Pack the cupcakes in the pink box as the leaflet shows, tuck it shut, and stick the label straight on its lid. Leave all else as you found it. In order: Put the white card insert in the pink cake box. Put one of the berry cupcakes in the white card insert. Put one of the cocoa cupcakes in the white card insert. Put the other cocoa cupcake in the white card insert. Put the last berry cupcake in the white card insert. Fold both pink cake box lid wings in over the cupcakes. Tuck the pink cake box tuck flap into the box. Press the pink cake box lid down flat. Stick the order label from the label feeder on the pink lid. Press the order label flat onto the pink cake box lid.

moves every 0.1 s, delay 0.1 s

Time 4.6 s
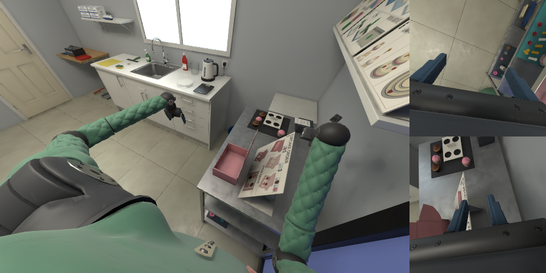C546 R626623366534572560587500450035e578675251 L450667451513597522594495465110e358610344 E530546

B497511492
B496513490
B496514489
B496516488
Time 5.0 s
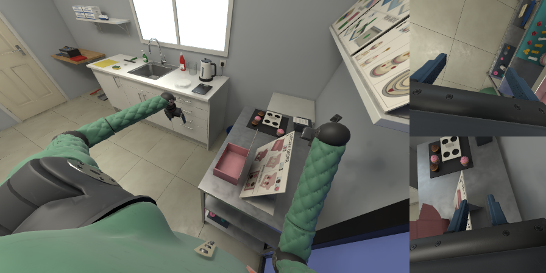C546 R626623366534572560587500450035e578675251 L450667451513597522594495465110e359610345 E530546

B496518487
B495519485
B494520484
B494523483
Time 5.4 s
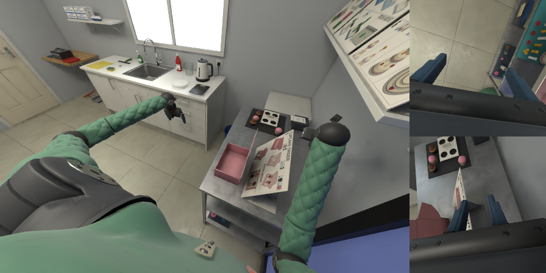C546 R626623366534572560587500450035e577675251 L450667451513597522594495465110e358610345 E530546

B494525482
B494525482
B493527480
B493528479
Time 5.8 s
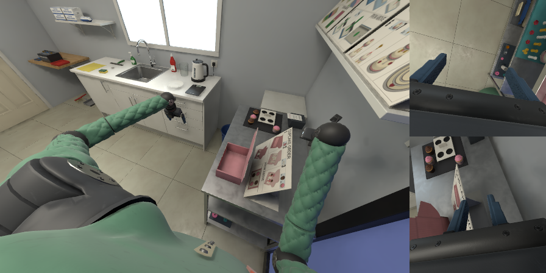C546 R626623366534572560587500450035e578675251 L450667451513597522594495465110e359610344 E530546

B492530478
B492531477
B492533475
B491533475
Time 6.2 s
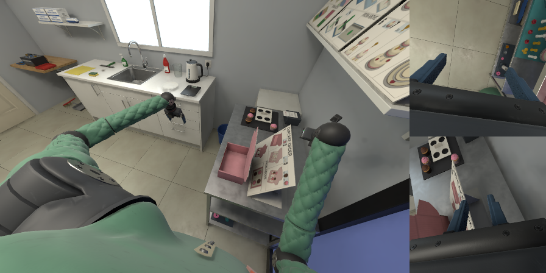C546 R626623366534572560587500450035e577675251 L450667451513597522594495465110e358610346 E530546

B491535474
B491537473
B491538472
B490538472
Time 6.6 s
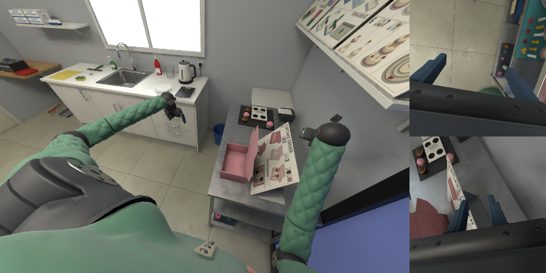C546 R626623366534572560587500450035e577675251 L450667451513597522594495465110e358610346 E530546

L501497498 B490540470
B490541469
B489542469
B489544467
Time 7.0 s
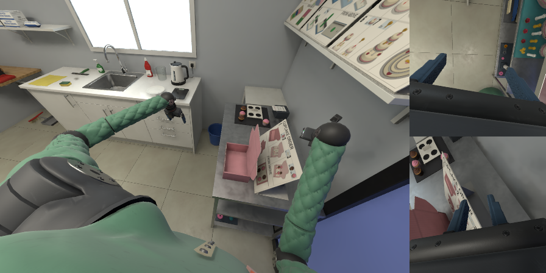C546 R626623366534572560587500450035e576675251 L450667451513597522594496465110e358610346 E530546

B489543468
B489545467
B489547465
B489547465
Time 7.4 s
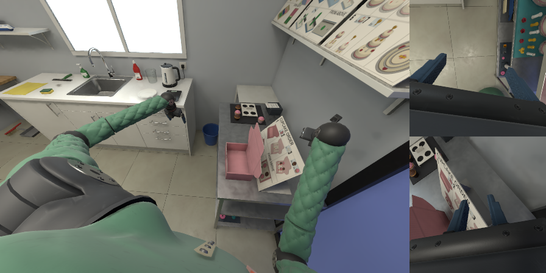C546 R626623366534572560587500450035e576675251 L450667451513597522594495465110e358610347 E530546

B488548464
B488549463
B488549463
B488550463
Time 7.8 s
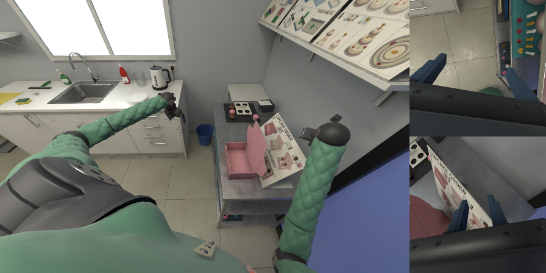C546 R626623366534572560587500450035e576675251 L450667451513597522594495465110e358610346 E530546

B488551462
R500499499 B488551462
B487552462
B487552462
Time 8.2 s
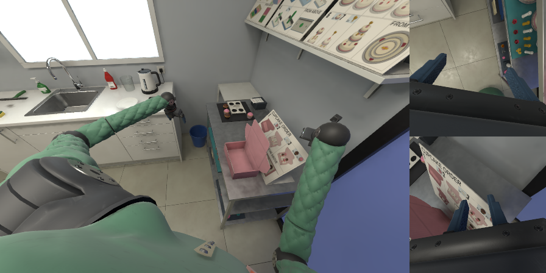C546 R626623366534572560587500450035e576675251 L450667451513597522594495465110e358610346 E530546

B487554460
B488552461
B487553461
B487554460
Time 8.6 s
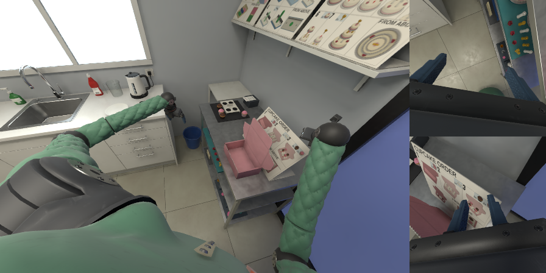C546 R626623366534572560587500450035e576675251 L450667451513597522594495465110e358610347 E530546

B487554460
B487555459
B487554460
B487553460
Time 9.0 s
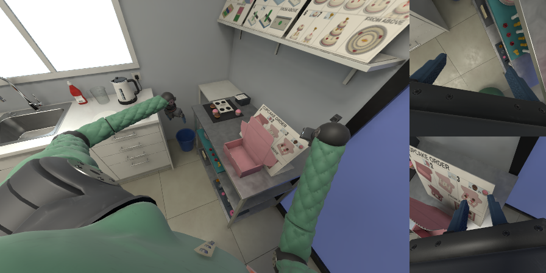C546 R626623366534572560587500450035e576675251 L450667451513597522594495465110e358610347 E530546

B487554460
B487555459
B487555459
B487555459
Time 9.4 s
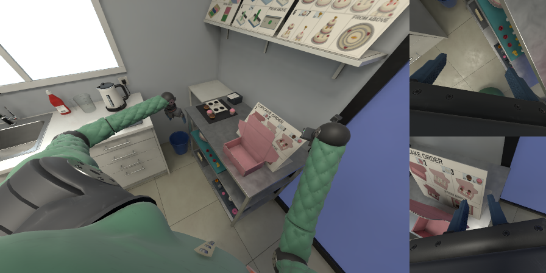C546 R626623366534572560587500450035e578675251 L450667451513597522594496465110e359610344 E530546

B487555459
B487553461
B487554460
B487554460
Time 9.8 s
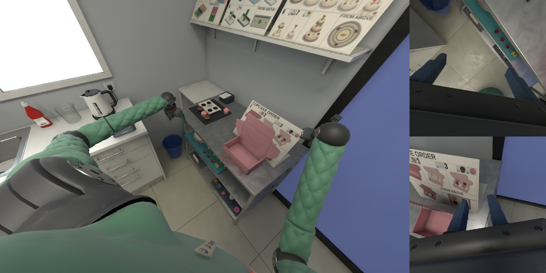C546 R626623366534572560587500450035e576675251 L450667451513597522594495465110e358610347 E530546

B488553460
B488553460
B487552462
B487551462
